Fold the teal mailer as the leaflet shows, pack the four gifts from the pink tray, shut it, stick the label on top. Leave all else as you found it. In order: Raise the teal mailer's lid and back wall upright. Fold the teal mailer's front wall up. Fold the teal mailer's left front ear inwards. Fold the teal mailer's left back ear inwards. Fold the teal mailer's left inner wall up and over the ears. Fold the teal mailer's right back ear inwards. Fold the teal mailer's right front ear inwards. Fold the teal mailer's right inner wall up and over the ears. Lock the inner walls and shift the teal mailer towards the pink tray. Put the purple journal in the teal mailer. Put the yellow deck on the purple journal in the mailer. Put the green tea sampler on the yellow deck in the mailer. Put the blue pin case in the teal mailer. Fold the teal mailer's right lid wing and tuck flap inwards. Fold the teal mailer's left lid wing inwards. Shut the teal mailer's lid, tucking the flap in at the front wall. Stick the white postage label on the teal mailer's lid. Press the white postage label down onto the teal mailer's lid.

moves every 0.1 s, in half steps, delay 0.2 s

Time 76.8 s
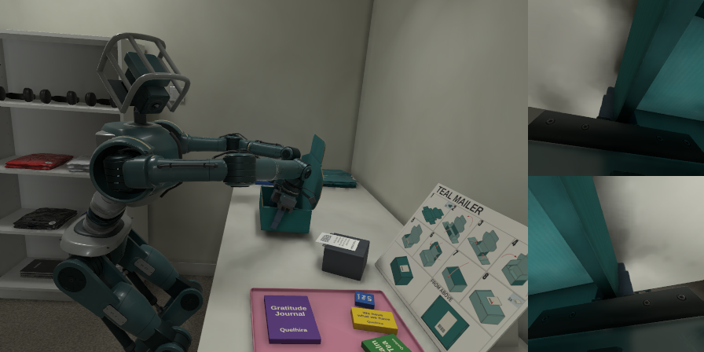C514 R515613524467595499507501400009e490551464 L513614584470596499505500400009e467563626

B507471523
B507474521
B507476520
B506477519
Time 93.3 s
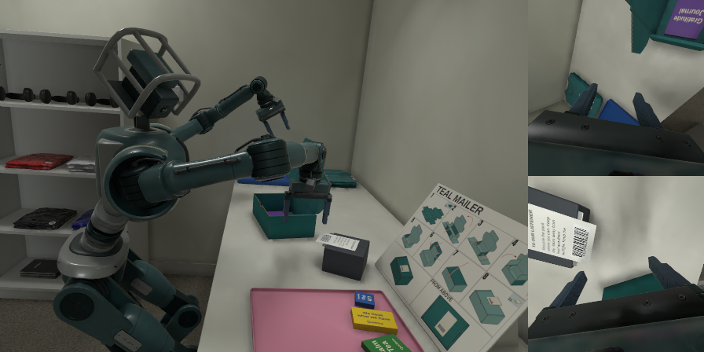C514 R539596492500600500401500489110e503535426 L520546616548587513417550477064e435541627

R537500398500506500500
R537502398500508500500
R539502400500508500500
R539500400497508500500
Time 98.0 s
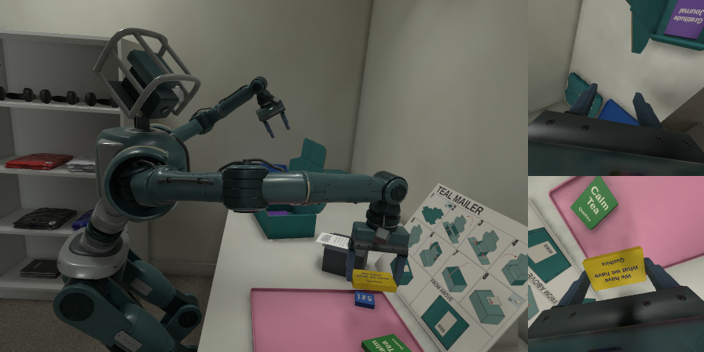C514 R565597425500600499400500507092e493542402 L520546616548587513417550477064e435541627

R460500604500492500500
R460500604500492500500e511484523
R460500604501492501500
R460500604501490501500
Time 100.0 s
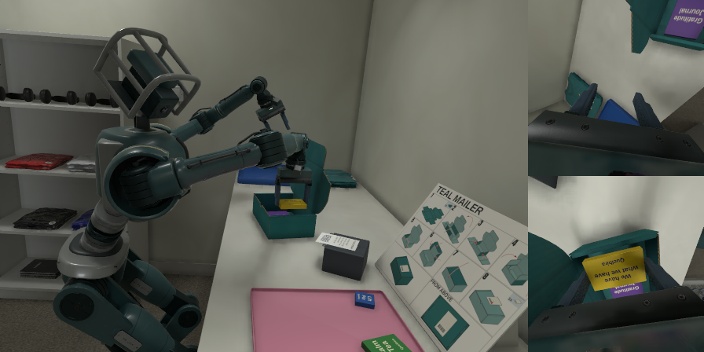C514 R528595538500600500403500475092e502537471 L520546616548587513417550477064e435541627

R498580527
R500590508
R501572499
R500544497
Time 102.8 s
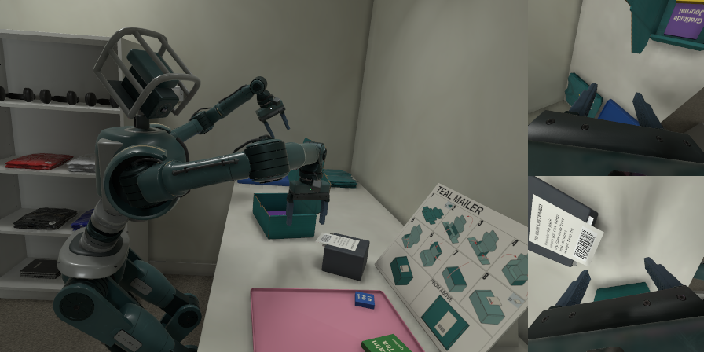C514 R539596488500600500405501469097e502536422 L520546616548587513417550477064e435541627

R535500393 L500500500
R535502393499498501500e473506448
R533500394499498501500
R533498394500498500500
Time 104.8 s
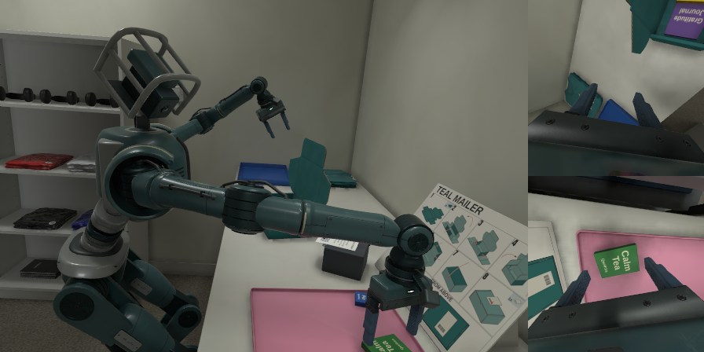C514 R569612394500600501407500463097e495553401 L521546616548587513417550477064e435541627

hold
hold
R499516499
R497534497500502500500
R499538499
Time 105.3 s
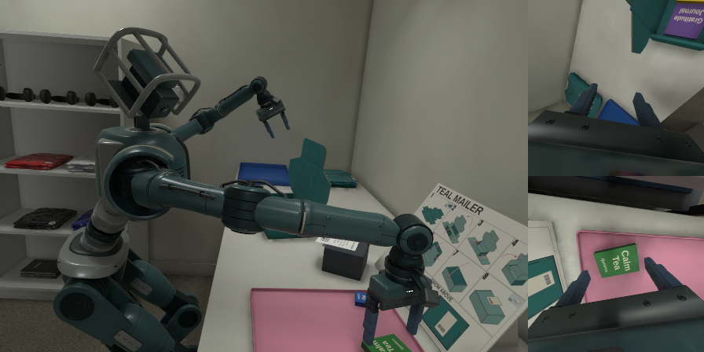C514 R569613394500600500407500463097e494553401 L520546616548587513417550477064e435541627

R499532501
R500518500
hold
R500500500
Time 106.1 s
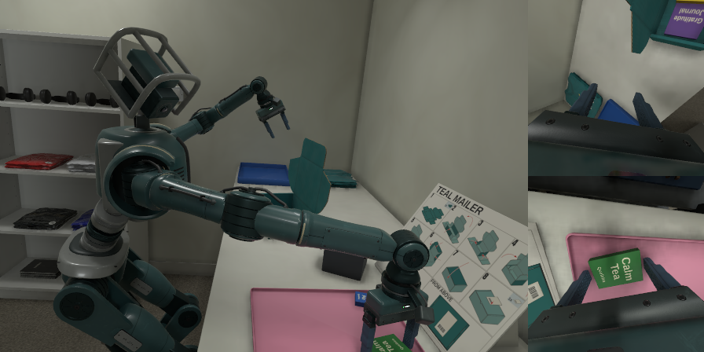C514 R569620394500600500407500464084e495556400 L521546616548587513417550477064e435541627

hold
hold
R500500500500500500495
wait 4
R499454504
R497408508
R493394521500502500500
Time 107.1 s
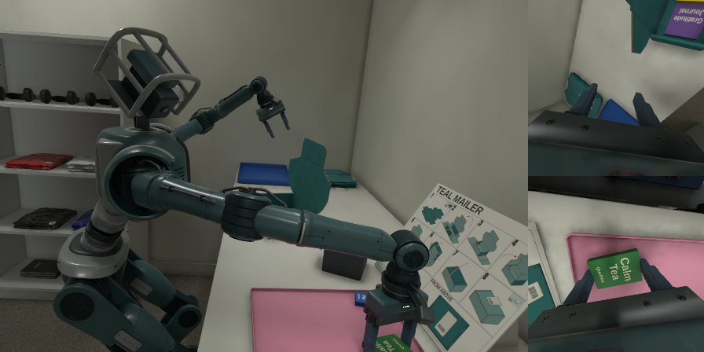C514 R569619394500600500407500464079e494554400 L521546616548587513417550477064e435541627

R487412535
R483438559500502500500e482462487
R475464580500502500500
R468484596
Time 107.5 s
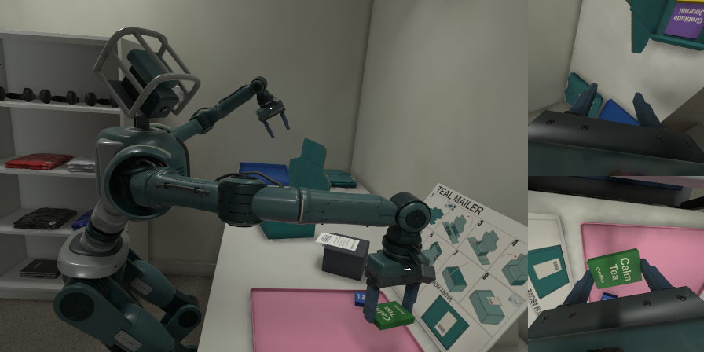C514 R567598400501600500406501465079e491545398 L521546616548587513417550477064e435541627

R467496603501502501500
R467500609
R465500610500502500500
R467500609500502500500e511486517
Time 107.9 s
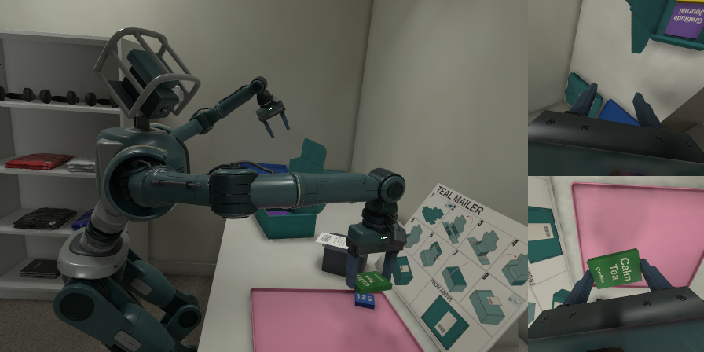C514 R560595420500600500406500466079e489543396 L521546616548587513417550477064e435541627

R467500609501502501500e517484526
R467500606501502501500e517484528
R467500606500502500500
R467498609500502500500
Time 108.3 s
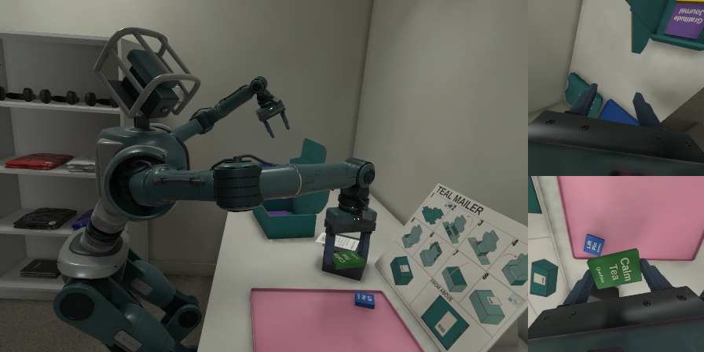C514 R552595444500600500405500468079e492540401 L521546616548587513417550477064e435541627

R467500609500502500500
R467500609
R467500606500502500500
R467500606e525484565
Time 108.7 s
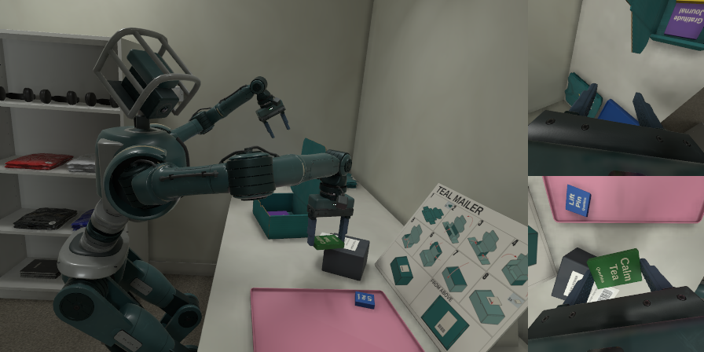C514 R545595467500600500405500469079e498538411 L521546616548587513417550477064e435541627

R468500607503502500500e524484569
R470498609
R472498609500502500500
R475498609500502500500
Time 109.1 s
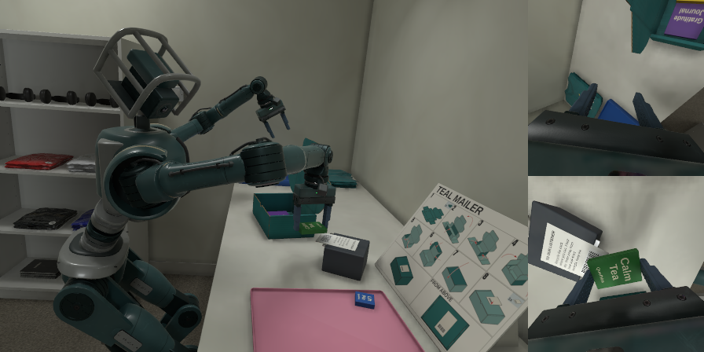C514 R538595490500600500404500470079e503535426 L521546616548587513417550477064e435541627

R477498610
R478498612501502499500
R481498612
R482496610e489498606
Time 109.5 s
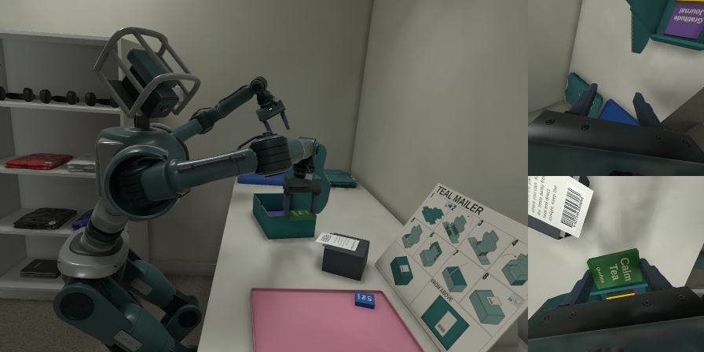C514 R532595514500600500404500472079e506535447 L521546616548587513417550477064e435541627

R484500609500502500500
R484510606
R485526596
R491558557501500499500
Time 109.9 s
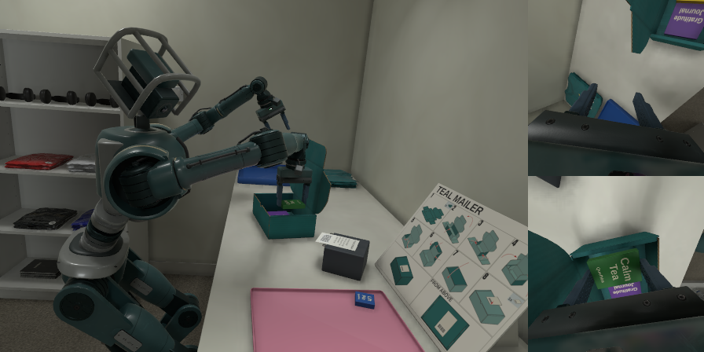C514 R528595537500600500404500473079e502537470 L520546616548587513417550477064e435541627

R498582518
R504574499
R503544497
R499520499
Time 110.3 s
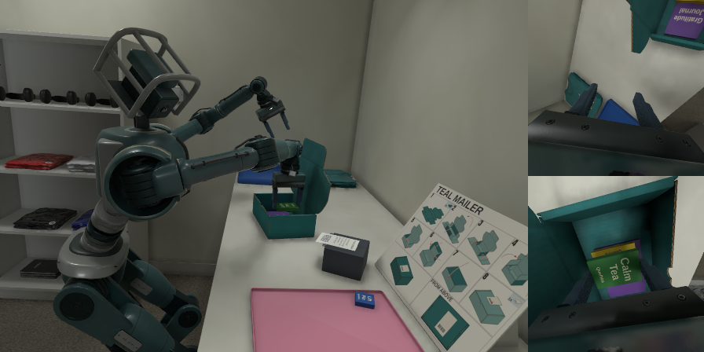C514 R526608548500600500404500473079e501545478 L521546616548587513417550477064e435541627

hold
hold
hold
R500498500500500500510
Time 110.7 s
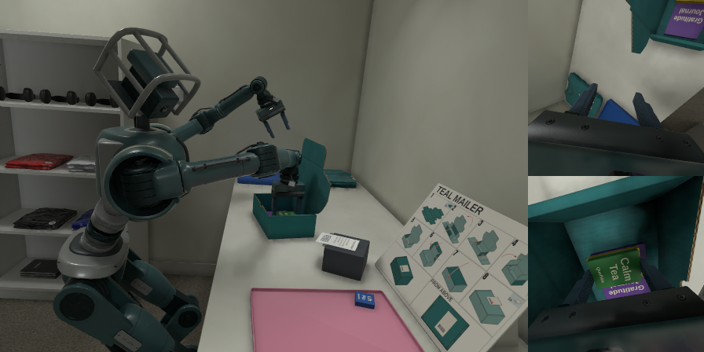C514 R526612547500600500404500473079e502546477 L521546616548587513417550477064e435541627

R503500500500500500508
hold
hold
hold
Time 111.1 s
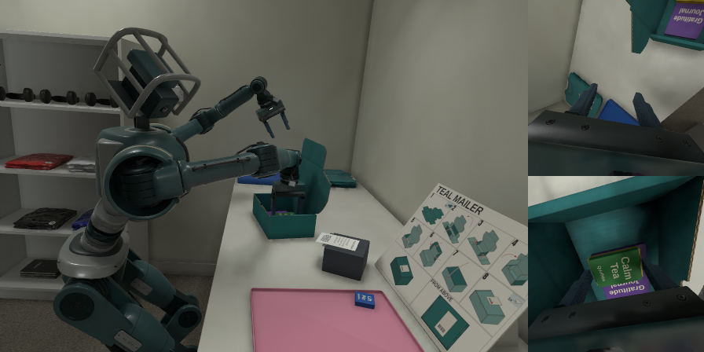C514 R527612547500600500404500473087e502546477 L521546616548587513417550477064e435541627

hold
R500492500
R500456500
R500420494500500500476
R504422470500504500500
R509450443500506500500
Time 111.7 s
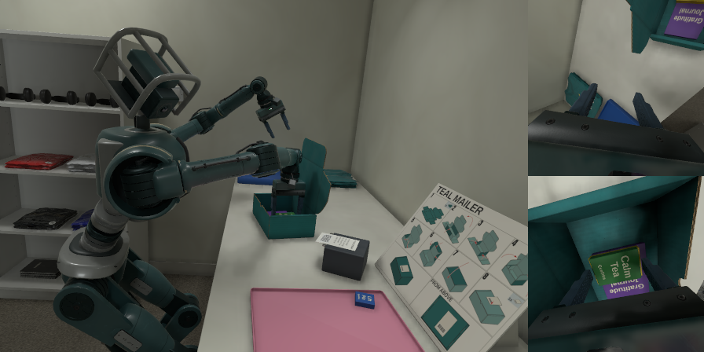C514 R527606547500600500404500473087e501542477 L521546616548587513417550477064e435541627

R515476418500510500500
R515492401500510500500
R516498394499512501500
R519498397499512501500e503484404
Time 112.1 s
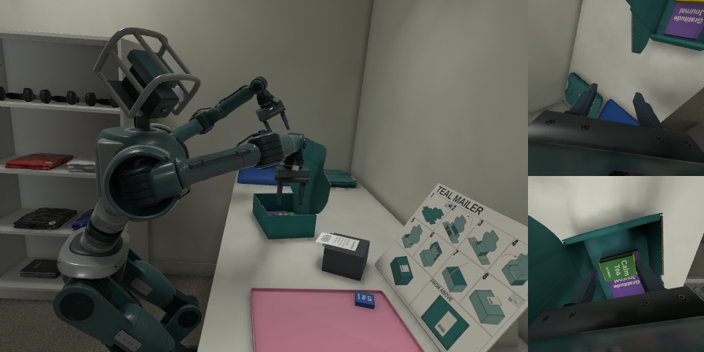C514 R529596534501600500402501478063e505536460 L521546616548587513417550477064e435541627

R523498395499512501500
R528498397500512500500
R530500400500512500500
R535500401499512501500
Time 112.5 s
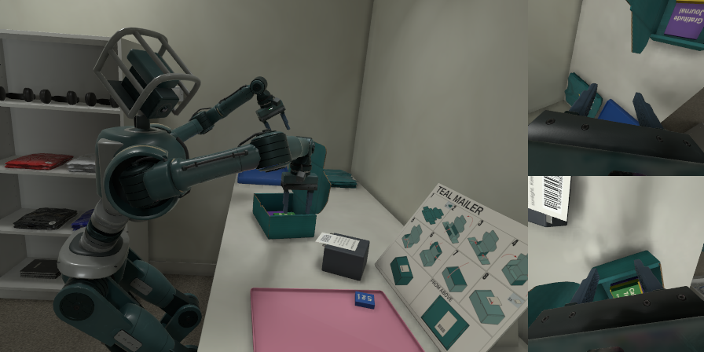C514 R533595511500600500401500487063e505534439 L520546616548587513417550477064e435541627

R539500403499510501500
R543500401500510500500
R544500403500512500500e483504443
R547500403500512500500e483502452
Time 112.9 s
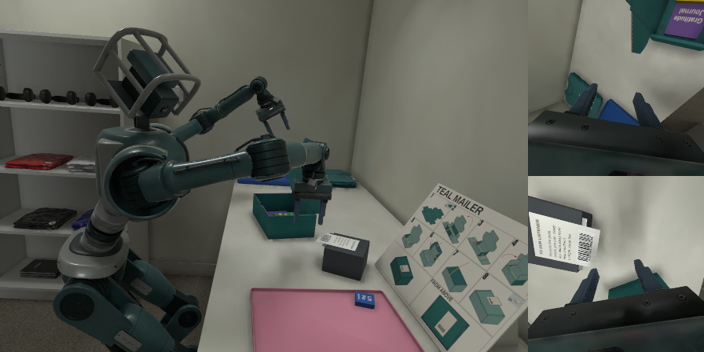C514 R541595490500600500400500495063e503536424 L521546616548587513417550477064e435541627

R547500408500512500500
R549500404497512500500
R549500404497512500500
R547500406500512500500
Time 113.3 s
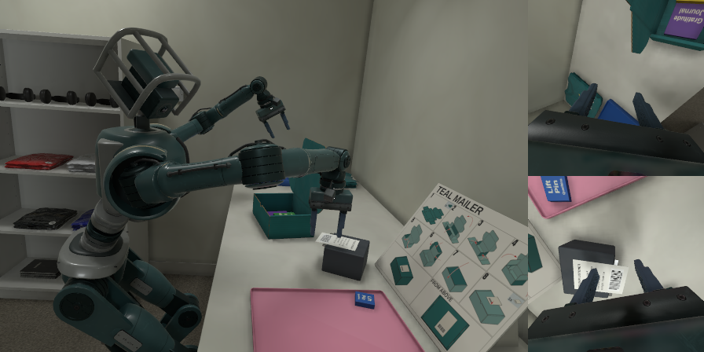C514 R552595470500600501400500504063e499537415 L520546616548587513417550477064e435541627

R547502406500512500500
R546506407500512500500
R540522421499512499500
R533542437499510499500
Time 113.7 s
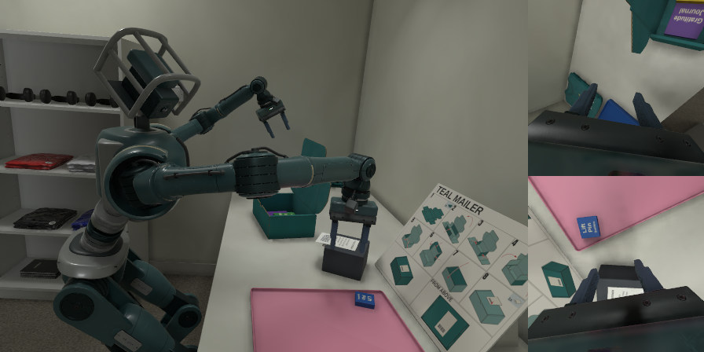C514 R562596449500600500401500513063e498540410 L521546616548587513417550477064e435541627

R524568453500510500500
R514582469500512500500
R507558484e504518501
hold
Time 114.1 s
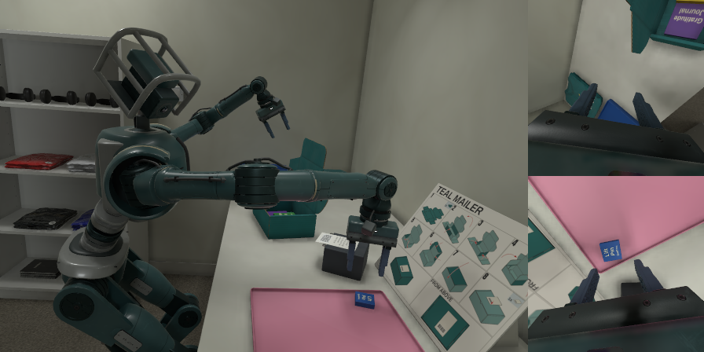C514 R569607437500600501402499521063e499547409 L520546616548587513417550477064e435541627

R501498501
R500500500
R500504500
R499518499
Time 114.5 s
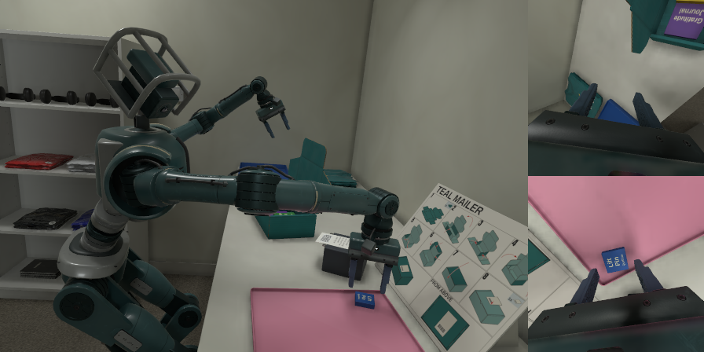C514 R569611436500600500403500524063e499547410 L520546616548587513417550477064e435541627

R500534497
R500540497
R500534500
R500520500
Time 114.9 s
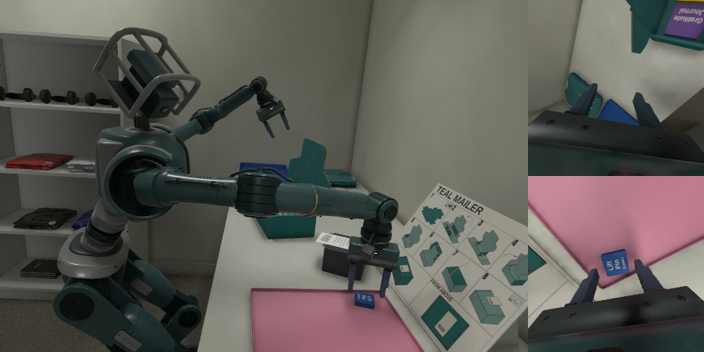C514 R569616435500600500403500523063e500550410 L521546616548587513417550477064e435541627

hold
hold
R500500500500500500477
hold
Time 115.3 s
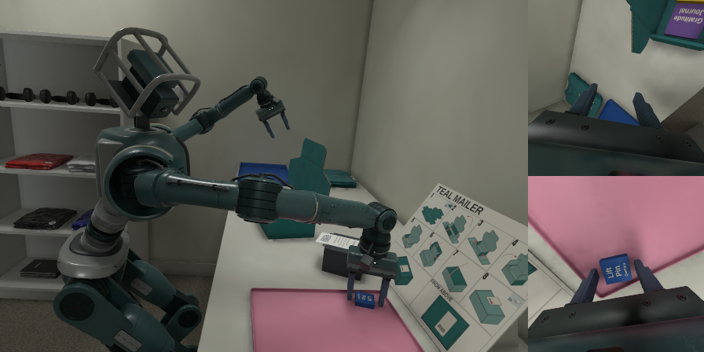C514 R569620435500600500403500523063e500551410 L521546616548587513417550477064e435541627

hold
hold
hold
hold
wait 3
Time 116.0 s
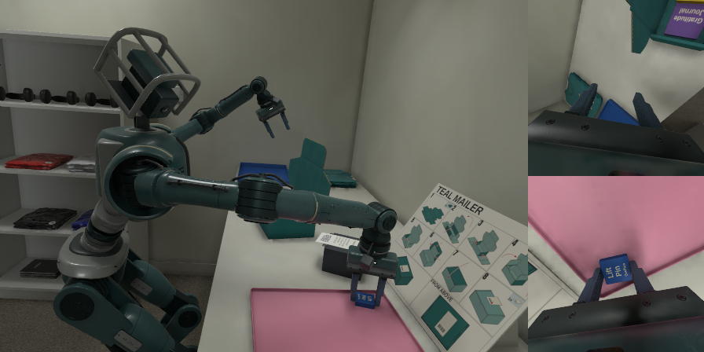C514 R569620435500600500403500523044e500551410 L521546616548587513417550477064e435541627

hold
R497454503500498500500
R496412507500496500500
R490394518500492500500
R483410531500488500500
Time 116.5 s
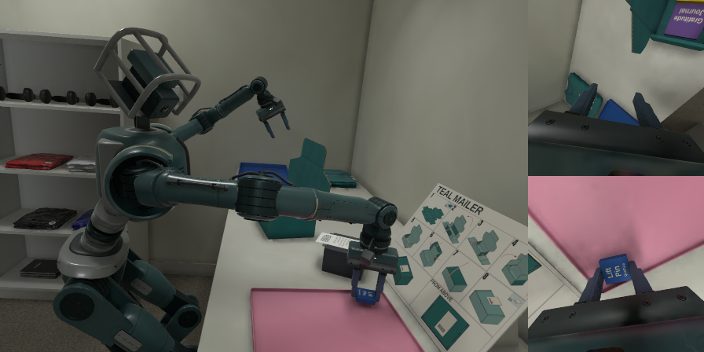C514 R569611436500600500402500522044e499547409 L521546616548587513417550477064e435541627

R474436551500486500500
R464460566500486500500
R456480583500486500500e497474508
R450494592500486500500
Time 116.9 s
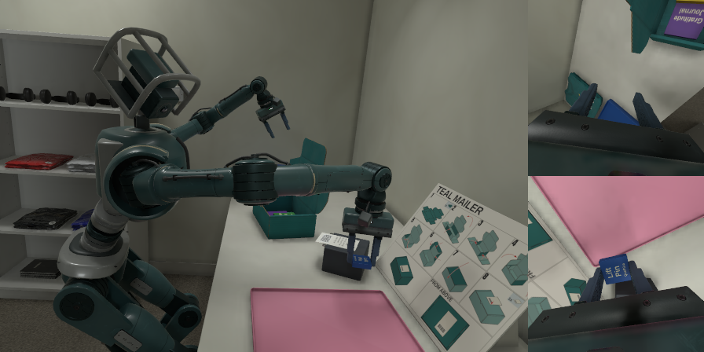C514 R563596446501600500401501513044e498541409 L521546616548587513417550477064e435541627

R448500596500486503500
R448502596501486501500
R448502596501486501500
R448500596500486500500
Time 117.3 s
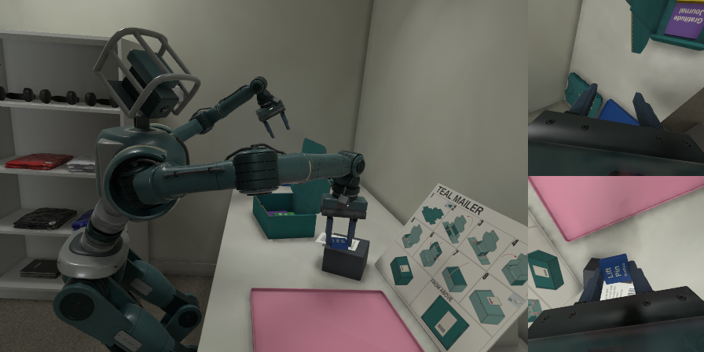C514 R552595466500600500400500502044e499537413 L521546616548587513417550477064e435541627

R448500596500486500500
R447500597500486500500e514484551
R450500597501486501500
R457498599501486501500
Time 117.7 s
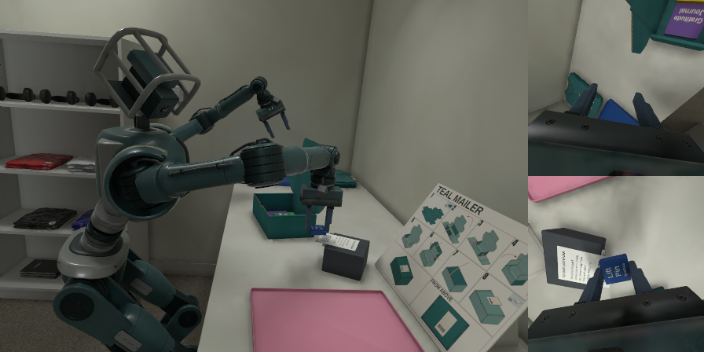C514 R541595486500600500400500492044e502535422 L521546616548587513417550477064e435541627

R468498602500486500500
R477496605500486500500
R488496605501486499500
R495498606501486499500
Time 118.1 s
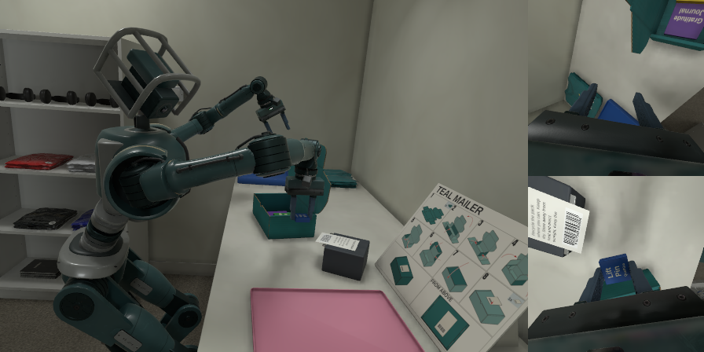C514 R533595508500600499402500481044e505534439 L521546616548587513417550477064e435541627

R501506606500490500500e497510605
R502516599501494499500e492516600
R501546564501496499500e497530565
R501578527e504540527
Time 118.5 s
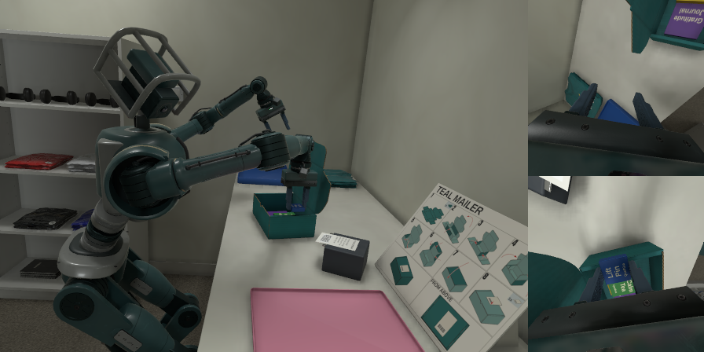C514 R532596530500600499404500474044e505536461 L520546616548587513417550477064e435541627

R501594504
R500594500
R500570500
R501544499
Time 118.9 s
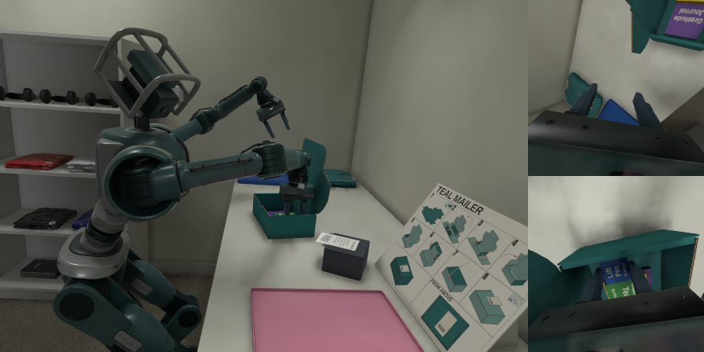C514 R532614534500600500404500473044e506546465 L521546616548587513417550477064e435541627

R501520499
hold
R500500500
hold
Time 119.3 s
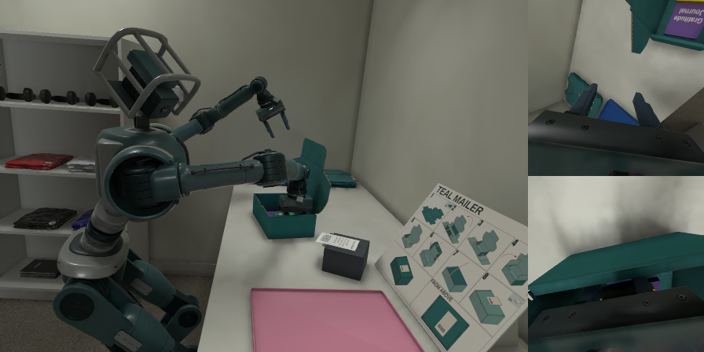C514 R533620534500600500404500473044e506549466 L521546616548587513417550477064e435541627

R500500500500500500510
R500500500500500500509
hold
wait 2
R501500499
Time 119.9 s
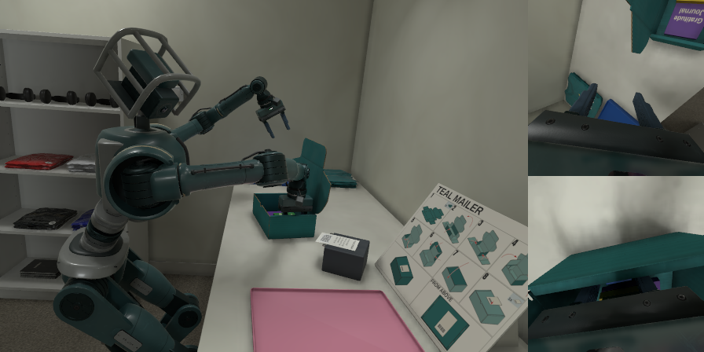C514 R533620534500600500404500473053e506549465 L521546616548587513417550477064e435541627

R501494499
R501460499
R500422500
R499404499
R497406494501502501500
R497412489508506503500
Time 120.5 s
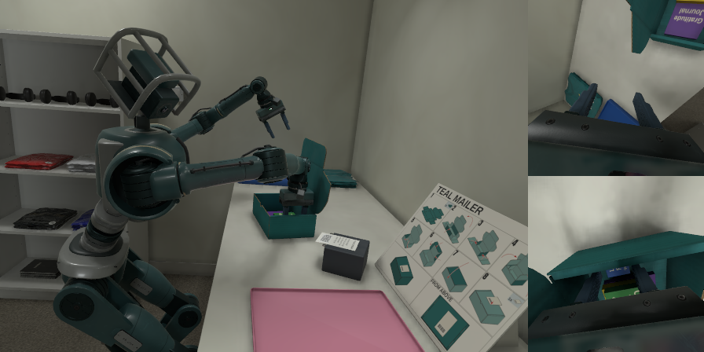C514 R533609534500600500404501473053e505542464 L521546616548587513417550477064e435541627

R494418483517512503500
R497428472523518503500
R500438463524520504500e498472418 L503498494
R507448453524520504500 L523488469
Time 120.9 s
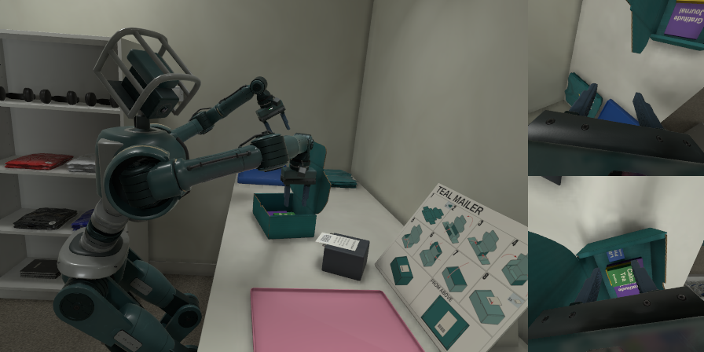C514 R532591531499600509402501479053e505534454 L521546616548587513417550477064e435541627

R513456448524518504500 L543476441
R522464442524518504500 L553470425
R527468439524518504500 L551472424
R533470442524518504500 L549476424e550466451
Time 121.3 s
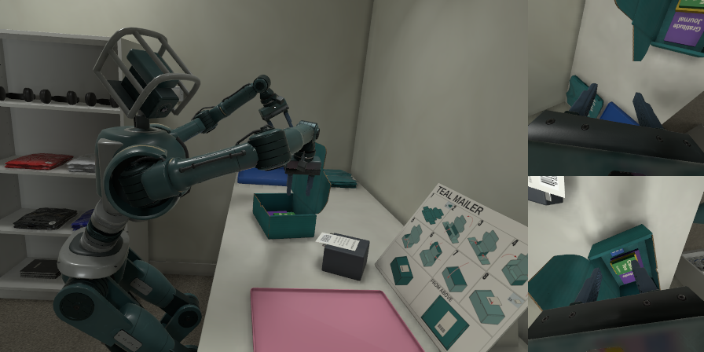C514 R534580520499596527400501493053e504532435 L527542608548587513416550477064e444537621

R537474449524518504493 L544482422
R547476468521516504500 L542490420
R557480483518516504500 L540498418
R569486502517514503500 L539504417
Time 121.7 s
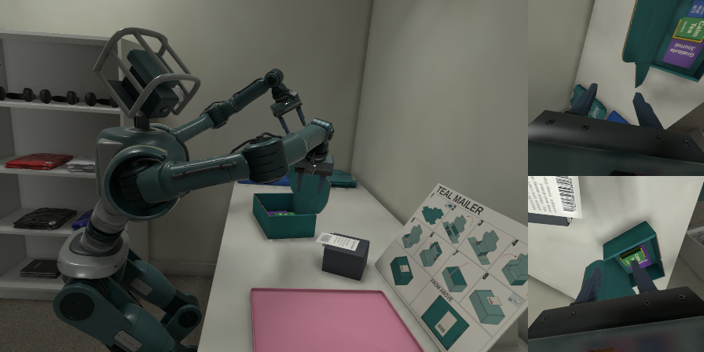C514 R541573509501590544400498507046e502536421 L537538591548587513416550477064e455531610

R572490513517512503500 L533508420
R548494514511508500500 L520506446
R517498506
hold
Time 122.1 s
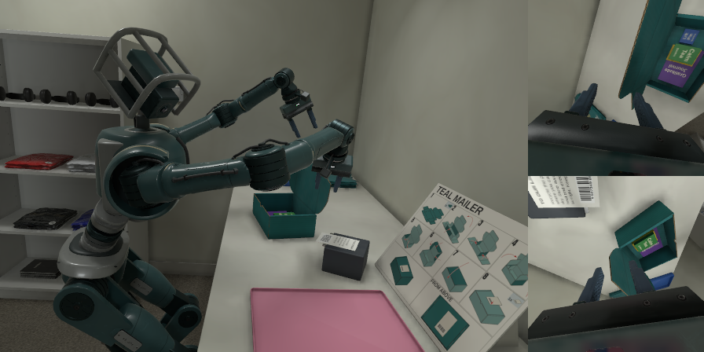C514 R555570509503584555401493516046e504539425 L545538574548587513416550477064e463529600

hold
hold
L500500500
hold
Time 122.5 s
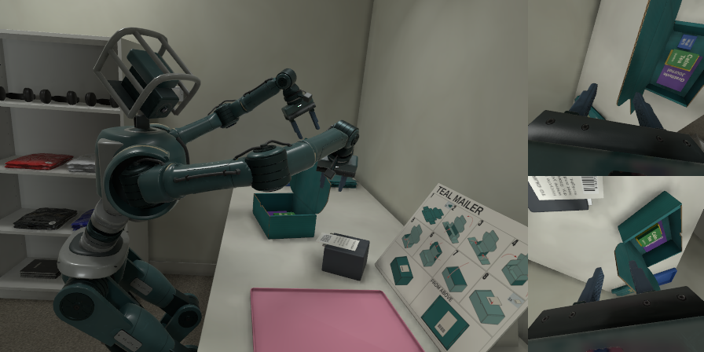C514 R556570510504583555402494516046e504539425 L545538573548587513417550477064e463529600

L500498500
hold
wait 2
R493524516500502503484 L511538497500502500492
R487546530499502504500 L517572494
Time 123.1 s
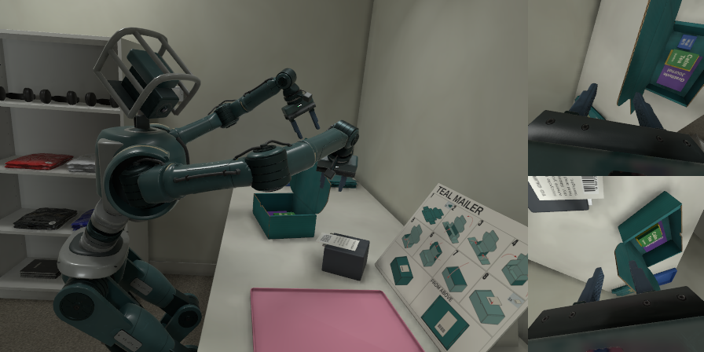C514 R556570510504583555402494517046e504539425 L545538573548587513417550477064e463529600

R491556537 L514584497e501538521
R497546531501500501464 L501568499501500499492e493530524
R490528518500500500500 L493540499503500492500
R483510506 L492516497504500482492
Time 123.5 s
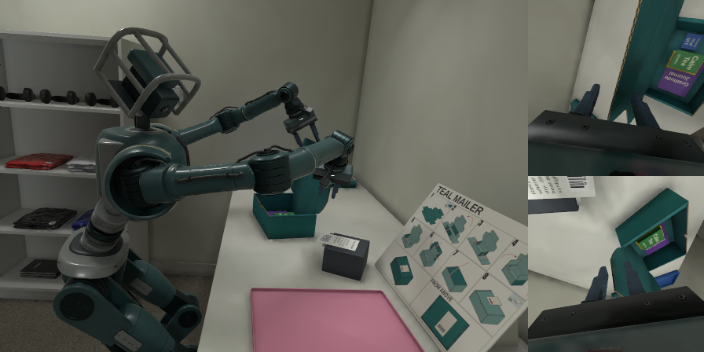C514 R554580516503584555402492517021e506543428 L547553572549586513417551478048e464536604

R477496500e494490486 L489504497506500477500
R479496498e493488484 L489506497506500477491
R480496497 L490508499504500479500
R480496500500502503500 L490510499504500479492
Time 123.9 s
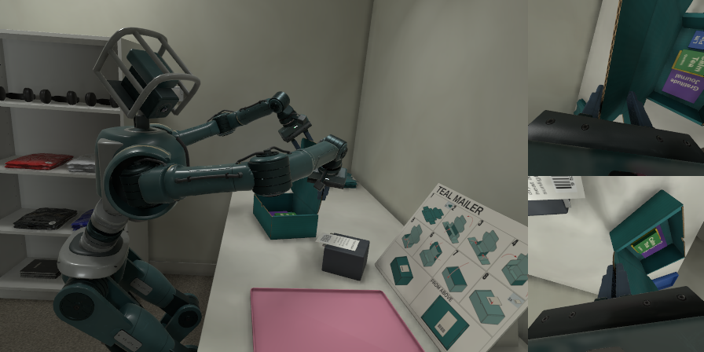C514 R550581517503584554402493517003e505541426 L545555572562577517426564480033e459540610

R486494503499508507500 L497514500507500473500
R494494506497516508500 L507518504509500469490
R499494507496518510500 L513522504509500469500
R500496508494518508500 L513520504509500466493
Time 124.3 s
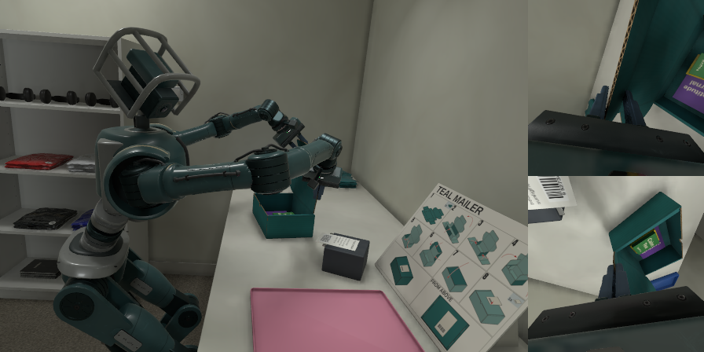C514 R547581517504585553403490523002e504540426 L544557572575563520439578484020e455543615

R499496507494518508500 L510518501509500466495
R499496507494518508500 L508514503509500466497
R500496506494518508500 L507514501509500466500
R500498506493518510500 L507512501509500463500e491526508
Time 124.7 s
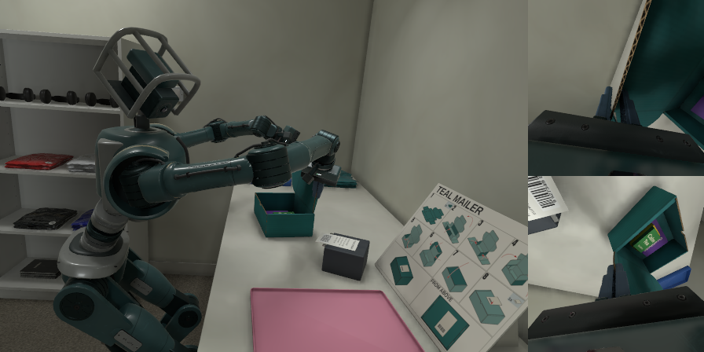C514 R547580518505587549408485536002e504537428 L546559572588541523460591490015e453550618

R497496506493518510500 L507512501509498463500e494528508
R497496506493516510500 L507510501509498466497
R500496506494516508500 L506510503509500466500
R499500504494516508500 L504510501507500470509
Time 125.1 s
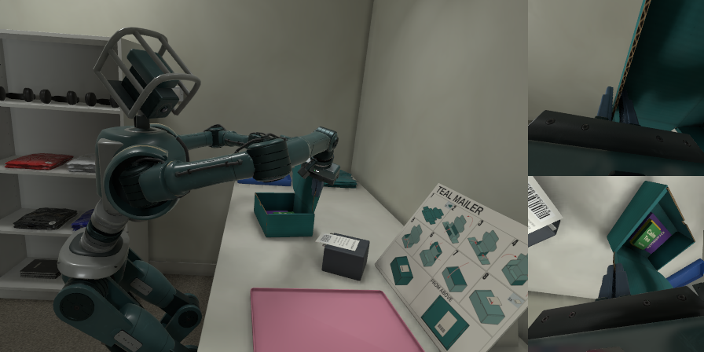C514 R547579520505590544414481548002e504534432 L547561572595516526485599496009e452556620

R496500501497512503500 L497502500503500494500
R493500499500506494500 L490492499497500520500
R492500497501502490500 L486482497493500532500
R493500499501500490500 L486486497490498535500
